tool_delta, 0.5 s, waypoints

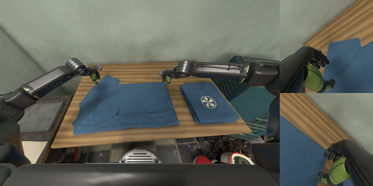R 178 464 452, 1 100 0, -13 0 99, 41, tips 15 18 124, 21 75 125, 4 75 125, -13 75 121, -28 77 109. L -305 474 484, 0 100 -1, 11 -1 -99, 42, tips 15 -18 124, 21 -75 125, 4 -75 126, -13 -76 122, -28 -77 109. Base. Head 0 52. Camera 595, 0 79 62, 100 0 0

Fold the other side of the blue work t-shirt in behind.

R499496498500500500501t500500500i500500500m500500500r500500500l500500501 L502504496500500500501t500500500i500500500m500500500l500500500 B538515467
